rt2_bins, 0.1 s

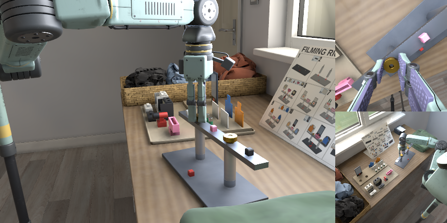R 680 -196 138, -1 0 -100, -53 -85 0, 27. Base. Camera 464 -927 376, 17 94 -29, 98 -20 -5

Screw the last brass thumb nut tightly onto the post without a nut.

0 128 129 128 128 130 86 219 128 128 128
